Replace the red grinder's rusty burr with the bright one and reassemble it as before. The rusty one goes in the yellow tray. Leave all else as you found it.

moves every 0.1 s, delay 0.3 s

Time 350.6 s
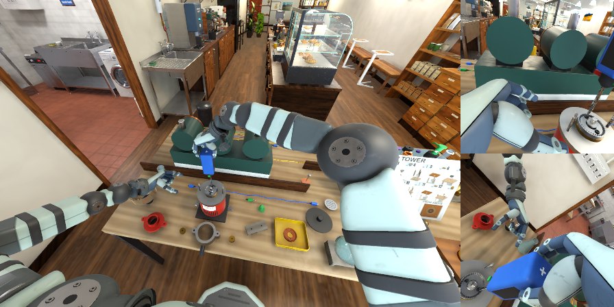C546 R478603347500600498404501527035t504511603i519558604m506560604r492532549e543541285 L445637342586550499499500400049t513502605i513419606m505463562r491466555e376581261 E510545

hold
hold
R501505498
hold
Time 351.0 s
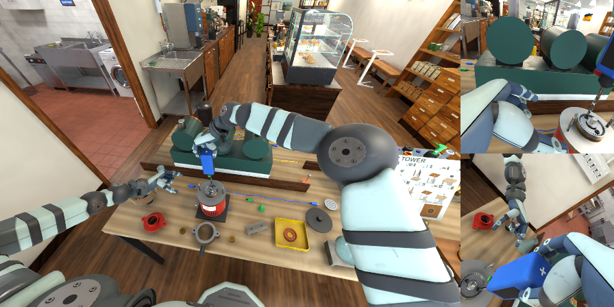C546 R478603347500600498404501527035t504511603i519558604m506560604r492532549e543541286 L445637342586550499499500400049t513502605i513419606m505463562r491466555e376581261 E510545

R502505498
hold
hold
R502505498
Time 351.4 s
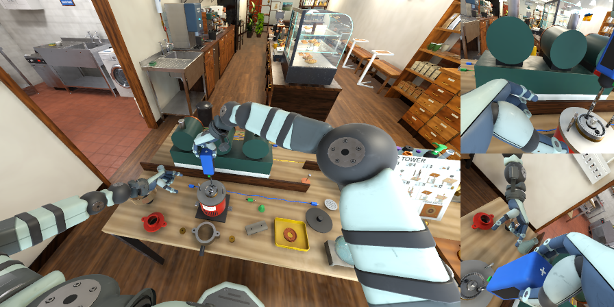C546 R478603347500600498404501527035t504511603i519558604m506560604r492532549e543541286 L445637342586550499499500400049t513502605i513419606m505463562r491466555e376581261 E510545

hold
hold
R502504498499501499500
hold
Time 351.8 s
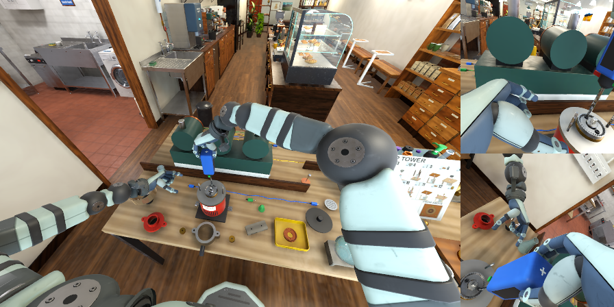C546 R478604347500600498404501527035t504511603i519558604m506560604r492532549e543541286 L445637342586550499499500400049t513502605i513419606m505463562r491466555e376581261 E510545

R502504498
hold
R502505498
hold
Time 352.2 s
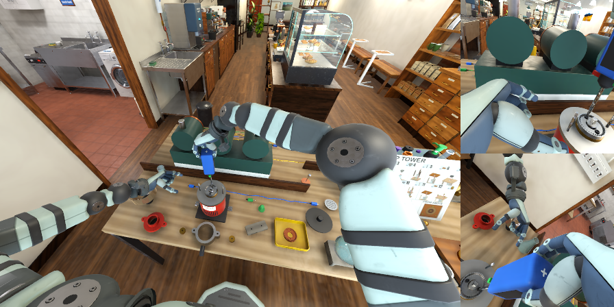C546 R478604347501600497404502527034t500512602i519557604m506561604r492532549e543541286 L445637342586550499499500400049t513502605i513419606m505463562r491466555e376581261 E510545

hold
Rt521529495i499491497
hold
Ri498492497
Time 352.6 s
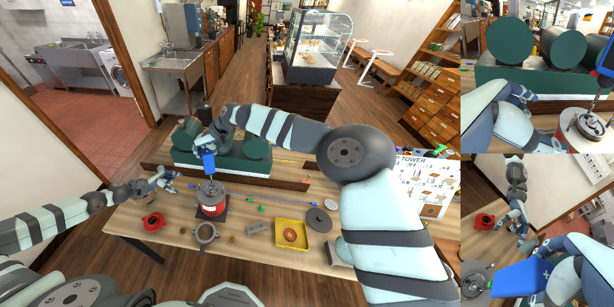C546 R478604347500600497403501526031t492514600i519554603m508561603r492532549e543542286 L445637342586550499499500400049t513502605i513419606m505463562r491466555e376581261 E510545

Rt522528495m497484495
hold
hold
R503502499500496498500
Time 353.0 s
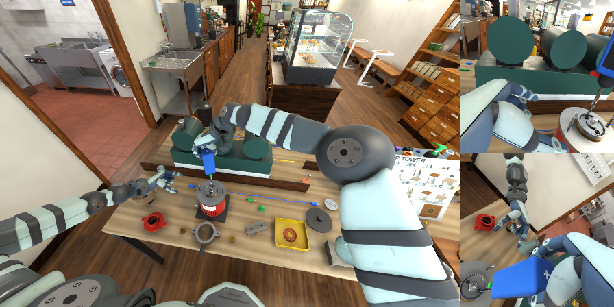C546 R478604347500600497403501525031t492514600i520554603m508561604r492532549e544542286 L445637342586550499499500400049t513502605i513419606m505463562r491466555e376581261 E510545

R503500499500491499500
R502498499500488499500
R502496498500487499500
R501495498501487499500
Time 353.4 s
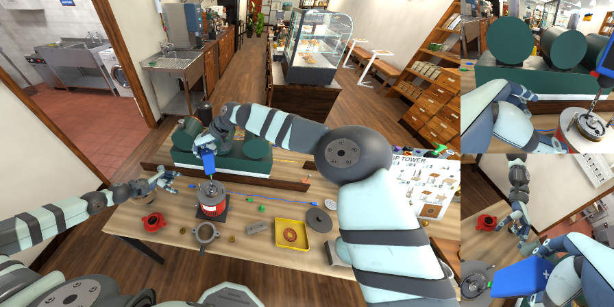C546 R478604347501600497402501520032t494513601i519555603m508561604r492532549e543543286 L445637342587550499499500400049t513502605i513419606m505463562r491466555e376581261 E510545

R501495497501487499500
R501494497501487500500
R501494497500487500500
R501493497500486500500
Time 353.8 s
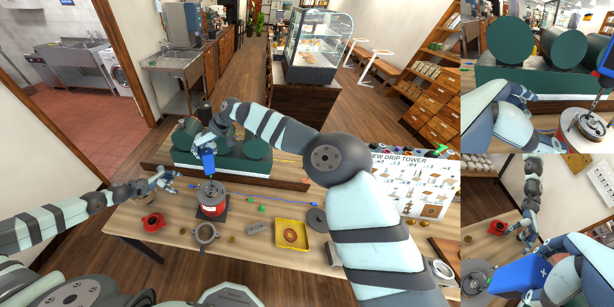C546 R478603347502600497400502501035t501512603i519557604m507561604r492532549e541547287 L445637342586550499499500400049t513502605i513419606m505463562r491466555e376581260 E510545

R501493497501487500500
R501497496501492500500t505531492
R502499497500497500500
Rt503531491
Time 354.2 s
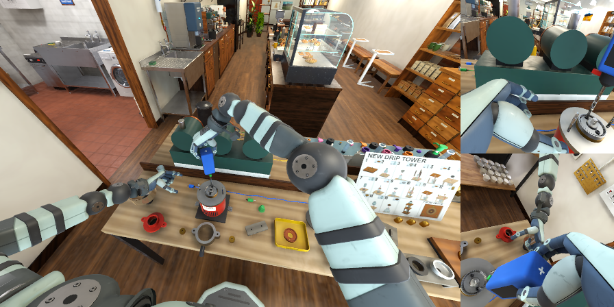C546 R478602347502600498402502480036t508511604i519559604m506560604r492532549e536553289 L445637342586550499499500400049t513502605i513419606m505463562r491466555e376581260 E510545

hold
Rt503531491
hold
hold
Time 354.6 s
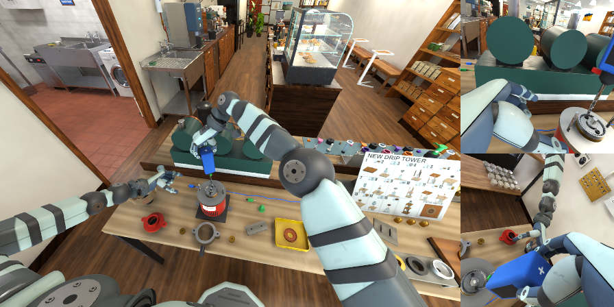C546 R478602347502600498403502475036t508511603i519559604m506560604r492532549e533557290 L445637342586550499499500400049t513502605i513419606m505463562r491466555e376581260 E510545

hold
R502499496
R502499495
hold
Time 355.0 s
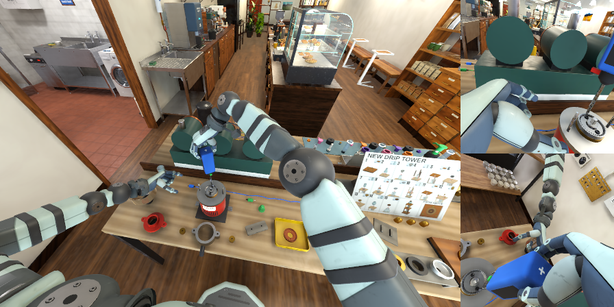C546 R478602347502600498403502476036t506511603i519559604m506560604r492532549e533557290 L445637342587550499499500400049t513502605i513419606m505463562r491466555e376581260 E510545

hold
hold
hold
hold
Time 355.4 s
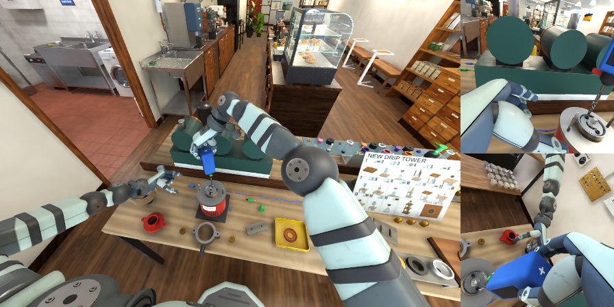C546 R478602346502600498403502476036t506511603i519559604m506560604r492532549e534556290 L445637342586550499499500400049t513502605i513419606m505463562r491466555e376581260 E510545

Re494502499
hold
R501497496
R502491497 L501497499501500502500
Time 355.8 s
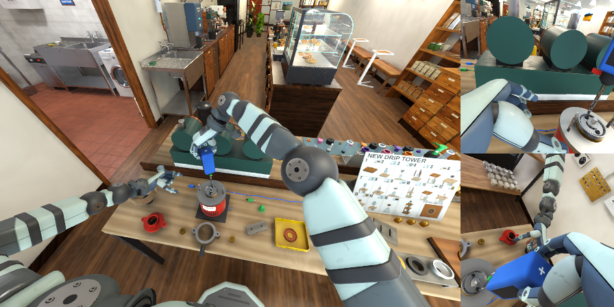C546 R478602346502600498403502476036t506511603i519559604m506560604r492532549e534556289 L445637342586550499499500400049t513502605i513419606m505463562r491466555e376581260 E510545

R503483497e491500497 L503495499501501505500
R506471496e492495496 L504491499501502508500
R510465494500502500500e501487496 L505488498501502511500
R517472493500507499500e521473495 L505486498501502514500
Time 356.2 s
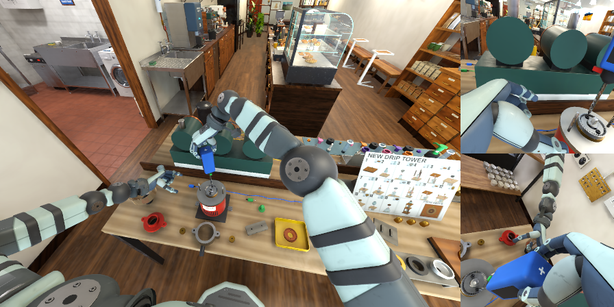C546 R478600346502600498403502476036t506511603i519559604m506560604r492532549e533555289 L445637342586552499499500400049t513502605i513419606m505463562r491466555e376581260 E510545

R523483491500512499500e535466493 L506485498501502516500
R530491490501516500500e543465490 L508484498502503517500
R534495489501518500500 L509484498502503518500
R538497488501520500500 L507483498502503518500
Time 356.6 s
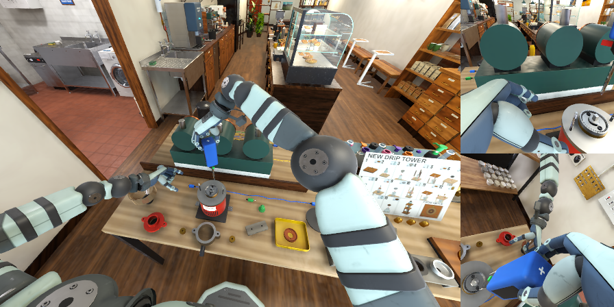C546 R483589345503600498402503482036t506511603i519559604m506560604r492532549e536548287 L446633342576565498496501400049t513502605i513419606m505463562r491466555e376579259 E510545

R539499487501520500500 L507483498501503518500
R539499487501520500500 L507483498501503519500
R537500488500520500500 L508483498501503519500
R536500489500520500500 L507484498501503519500
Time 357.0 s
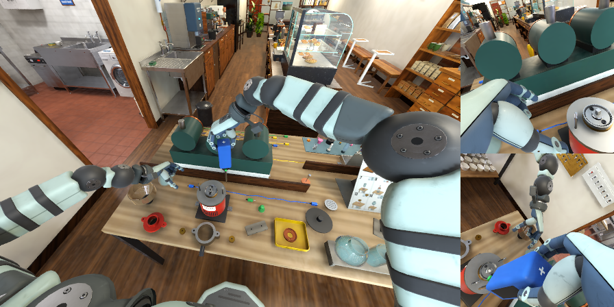C546 R496588341502600498400502509036t506511603i519559604m506560604r492532549e555535281 L448627342557582497492503400049t513502605i513419606m505463562r491466555e376578262 E510545

R536500489500519500500 L507484498501503519500
R537500489501519499500 L507484498502503519500
R538501489501520499500e514495488 L507485498502503519500e521490534
R538501489501520500500e526496478 L506486498501503517500e520481530
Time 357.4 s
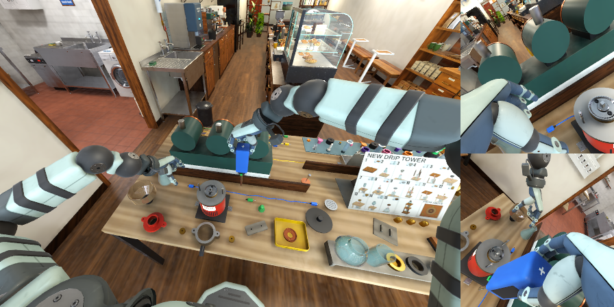C546 R511589337501600498407502537036t506511603i519559604m506560604r492532549e572529273 L450621341533594498487502401049t513502605i513419606m505463562r491466555e380579272 E510545

R538501488501520501500e527499478 L506487498501502515500e517472522
R539500488500520500500 L504491498501501511500e513471513
R538500488500520499500 L502493498501501507500e509479507
R537501488501520499500e522503480 Le505490504
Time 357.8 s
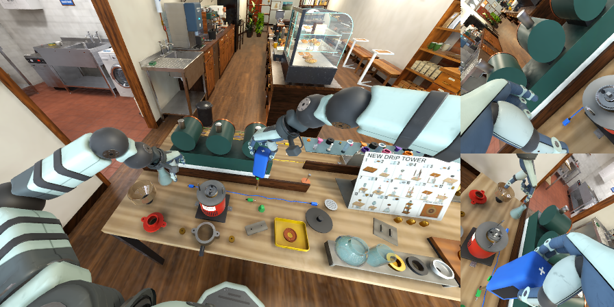C546 R526590332501600499421501561036t506511603i519559604m506560604r492532549e584526263 L451615341509600499483501402049t513502605i513419606m505463562r491466555e387575285 E510545

R536501489501520500500 L500499498500500501500
R537500489500520500500
R538501489500520500500
R538501489501520499500
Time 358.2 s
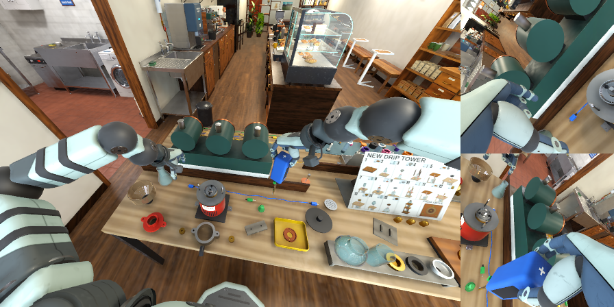C546 R541591328501600499442501582036t506511603i519559604m506560604r492532549e594526254 L452613341500600500482500402049t513502605i513419606m505463562r491466555e391567288 E510545

R537501489501520499500
R537500489500520500500
R537500489500519500500
R537501489501520500500
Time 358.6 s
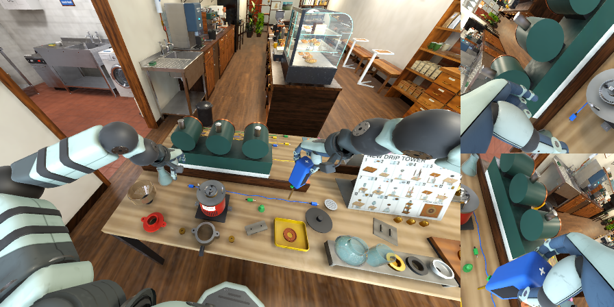C546 R557592324500600499468501595036t506511603i519559604m506560604r492532549e601528244 L452613341500600500482500402049t513502605i513419606m505463562r491466555e391567289 E510545

R537501489501520499500e510507487
R534501489500518499500e511510491
R529500490500516500500e511511494
R522499493500512500500e508508497
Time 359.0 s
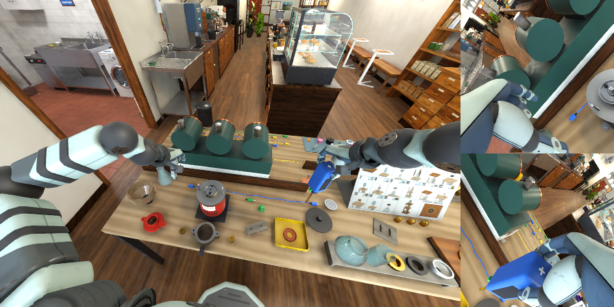C546 R572593320500600500496500600036t506511603i519559604m506560604r492532549e605529237 L452613341500600500482500402049t513502605i513419606m505463562r491466555e391567289 E510545

R514499495500508500500e503504498
R506499497
R501498498500501499500
hold
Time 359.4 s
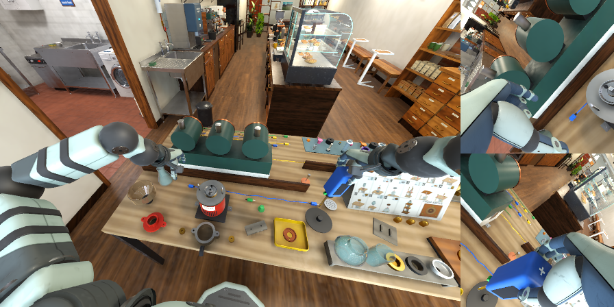C546 R583594316500600500516500599036t506511603i519559604m506560604r492532549e610534233 L452614341500600500482500402049t513502605i513419606m505463562r491466555e390567289 E510545

hold
hold
hold
hold
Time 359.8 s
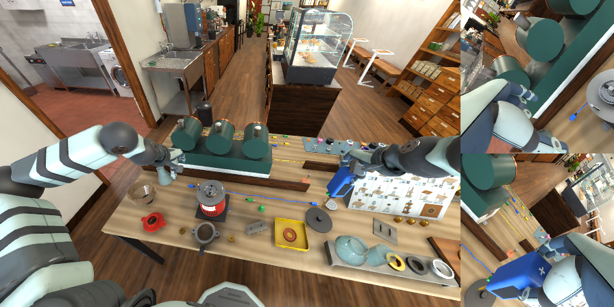C546 R584593316500600500519500598036t506511603i519559604m506560604r492532549e610534233 L452613341500600500482500402049t513502605i513419606m505463562r491466555e391567289 E510545

R499499499
R498499500 L498500499
R497498500
R498498500
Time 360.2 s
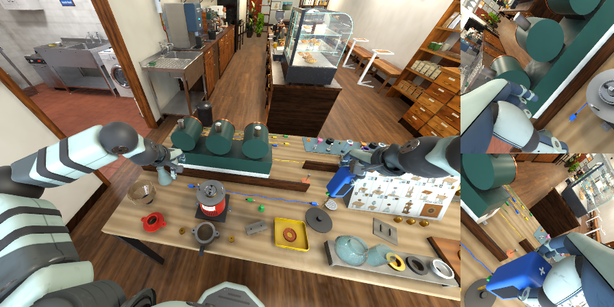C546 R584593316500600500519500598036t506511603i519559604m506560604r492532549e610534233 L452613341500600500482500402049t513502605i513419606m505463562r491466555e391567289 E510545

hold
hold
hold
B499502499
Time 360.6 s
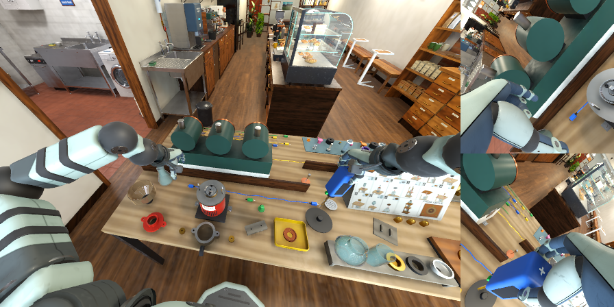C546 R584593317501600500518500598036t506511603i519559604m506560604r492532549e609533233 L451614341500600500482500402049t513502605i513419606m505463562r491466555e391567289 E510545

B497505497
B495510495
B492514492
B490519490
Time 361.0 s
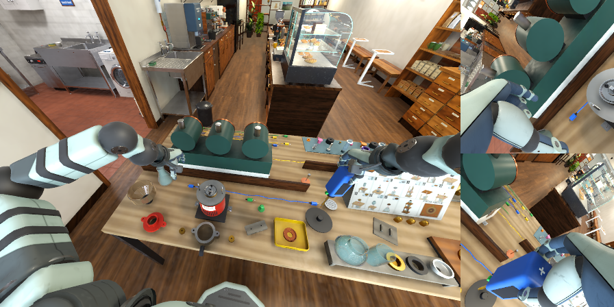C546 R584594316500600500518500598036t506511603i519559604m506560604r492532549e609533233 L451613341500600500482500402049t513502605i513419606m505463562r491466555e390567288 E510545

B487524487
L498499498 B486528485
B484532482
B482536480
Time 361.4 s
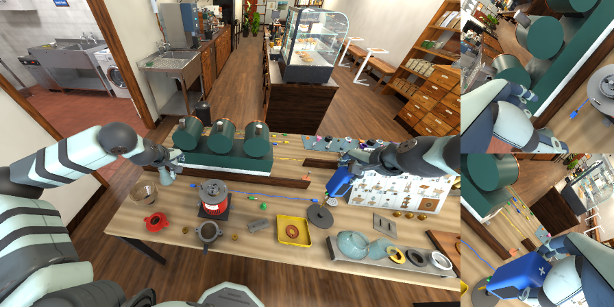C546 R584594316500600500518500598036t506511603i519559604m506560604r492532549e610533234 L451613341500600500482500402049t513502605i513419606m505463562r491466555e391567288 E510545

B479540478
B477544477
B476548475
B474551472
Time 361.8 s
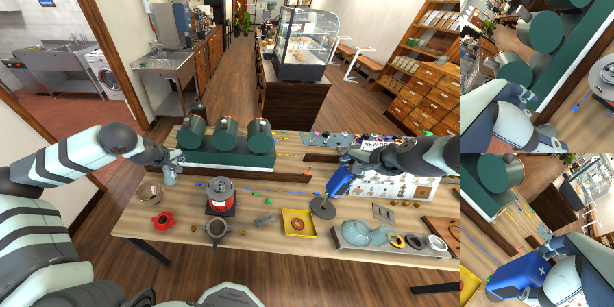C546 R584594316500600500518500598036t506511603i519559604m506560604r492532549e611533235 L451613341500600500482500402049t513502605i513419606m505463562r491466555e391567288 E510545

B473553471
B471557469
B470560468
B469562466
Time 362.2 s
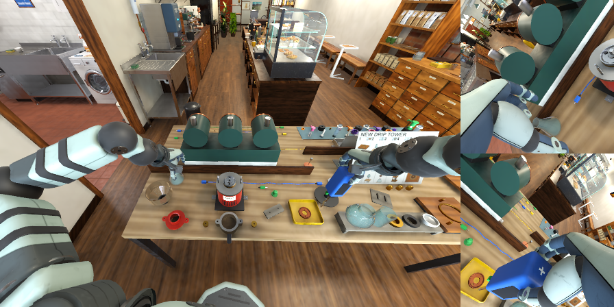C546 R584593316500600500518500598036t506511603i519559604m506560604r492532549e612533236 L451613341500600500482500402049t513502605i513419606m505463562r491466555e392567289 E510545

B468564465
B468565465
B467567464
B466569463
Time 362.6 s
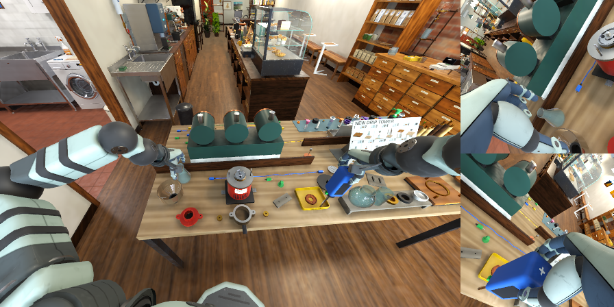C546 R584594317500600500518500598036t506511603i519559604m506560604r492532549e612533236 L451613341500600500482500402049t513502605i513419606m505463562r491466555e393567288 E510545

B465570462
B465570463
B465571462
B466570462
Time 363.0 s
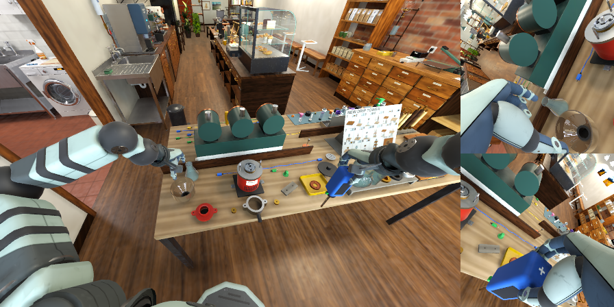C546 R584594317500600500518500598036t506511603i519559604m506560604r492532549e612533236 L451613342500600500482500402049t513502605i513419606m505463562r491466555e393567289 E510545

B466569462
B466569463
B466568463
B467568464
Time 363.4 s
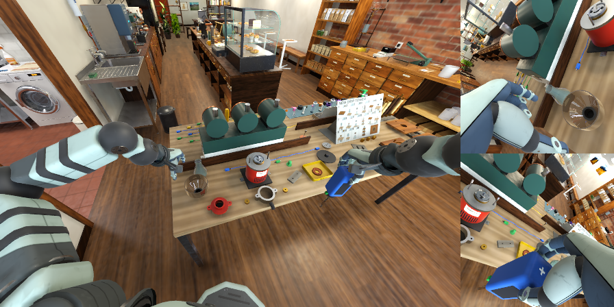C546 R584593317501600500518500598036t506511603i519559604m506560604r492532549e613533237 L452613342500600500482500402049t513502605i513419606m505463562r491466555e394567289 E510545

B468565465
B468563466
B469561467
B470559468
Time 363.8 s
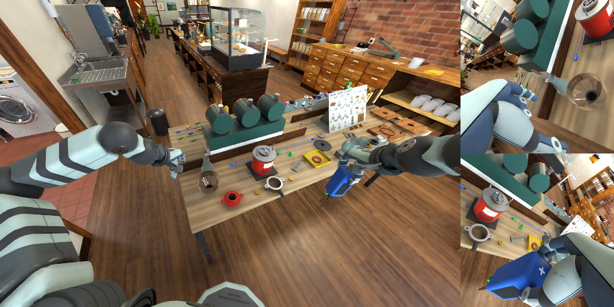C546 R584594317500600500518500598036t506511603i519559604m506560604r492532549e613533236 L452613342500600500482500402049t513502605i513419606m505463562r491466555e393567289 E510545

B472556469
B474553471
B475550473
B476546475
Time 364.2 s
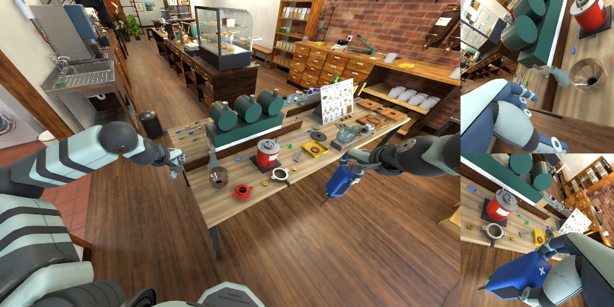C546 R584593317501600500518500598036t506511603i519559604m506560604r492532549e612533236 L452613342500600500482500402049t513502605i513419606m505463562r491466555e393567289 E510545

B478543477
B480539479
B482535481
B484531483
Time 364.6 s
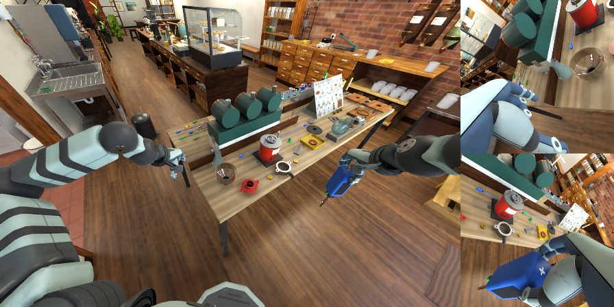C546 R584593317501600500518500598036t506511603i519559604m506560604r492532549e612533235 L452614342500600500482500402049t513502605i513419606m505463562r491466555e393567289 E510545

B487526486
B489522488
B490518490
B493513492
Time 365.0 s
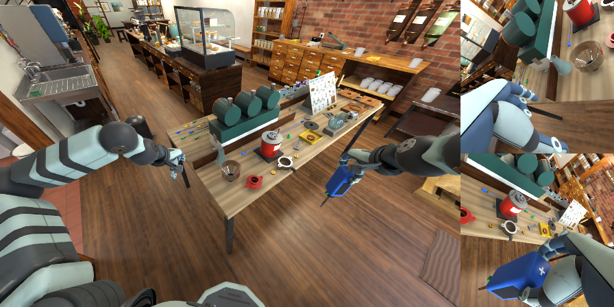C546 R584593317501600500518500598036t506511603i519559604m506560604r492532549e611533235 L452613342500600500482500402049t513502605i513419606m505463562r491466555e392567289 E510545

B495508495
hold
hold
hold
